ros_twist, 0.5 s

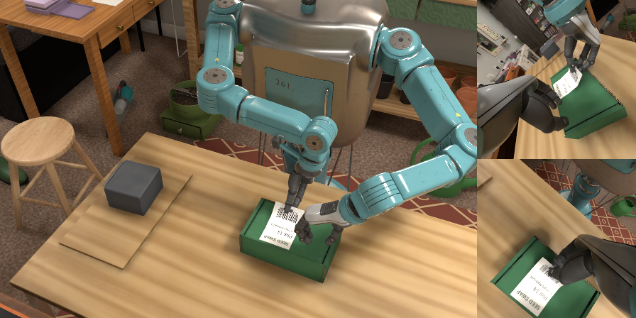R 481 95 813, 67 -12 -74, -75 -7 -66, 0, tips 15 41 123, 19 51 125, 4 51 123. L 558 198 837, 0 0 -100, -12 99 0, 28, tips 15 -25 124, 21 -68 125, 4 -69 125. Base. Camera 1248 335 1728, -66 -32 -68, -42 91 -2

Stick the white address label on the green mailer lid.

right_twist: {linear: {x: 0.000, y: 0.000, z: 0.000}, angular: {x: 0.00, y: 0.00, z: 0.00}}
right_gripper: {position: 0.000}
right_thumb: {thumb_x: 0.000, thumb_y: 0.000, thumb_z: 0.000}
right_index: {index_x: 0.000, index_y: 0.000, index_z: 0.000}
right_middle: {middle_x: 0.000, middle_y: 0.000, middle_z: 0.000}
left_twist: {linear: {x: 0.001, y: -0.175, z: -0.057}, angular: {x: 0.01, y: 0.01, z: -0.06}}
left_gripper: {position: 0.028}
left_thumb: {thumb_x: 0.000, thumb_y: 0.000, thumb_z: 0.000}
left_index: {index_x: 0.000, index_y: 0.000, index_z: 0.000}
left_middle: {middle_x: 0.000, middle_y: 0.000, middle_z: 0.000}
cmd_vel: {linear: {x: 0.000, y: 0.000}, angular: {z: 0.000}}
